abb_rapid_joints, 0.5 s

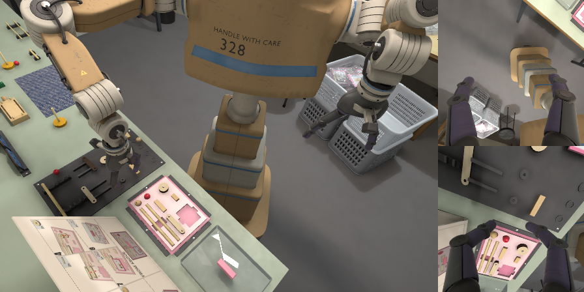R joints 94 39 -116 98 -65 -1 -18, 389 -301 56, 1 0 -100, -97 24 -1, 51, tips 0 -34 146, 0 33 146. L joints 142 33 -118 129 -65 34 -87, 299 233 290, 0 0 -100, 0 -100 0, 126, tips 0 75 146, 0 -74 147. Torso joints 537. Base. Camera 748 -13 757, -61 -5 -79, -18 98 8
T_ROB_R: MoveAbsJ [93.7,38.7,-116.1,97.8,-65.2,-1.3,-17.8], vmax, fine, tool0;
T_ROB_R: g_MoveTo 50.8;
T_ROB_R: Set_thumb [0.0,-34.2,146.1];
T_ROB_R: Set_index [0.0,33.2,146.3];
T_ROB_L: MoveAbsJ [141.8,33.0,-117.8,129.1,-65.3,33.8,-86.9], vmax, fine, tool0;
T_ROB_L: g_MoveTo 126.1;
T_ROB_L: Set_thumb [0.0,74.6,146.0];
T_ROB_L: Set_index [0.0,-74.1,146.5];
Set_torso [536.7];
Set_base [0.0,0.0,0.0];

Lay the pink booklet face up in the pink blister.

T_ROB_R: MoveAbsJ [94.6,61.8,-118.2,119.0,-67.2,-10.1,-14.4], vmax, fine, tool0;
T_ROB_R: g_MoveTo 51.5;
T_ROB_R: Set_thumb [0.0,-34.3,146.0];
T_ROB_R: Set_index [0.0,33.9,146.1];
T_ROB_L: MoveAbsJ [141.8,32.9,-117.8,129.0,-65.3,33.8,-87.0], vmax, fine, tool0;
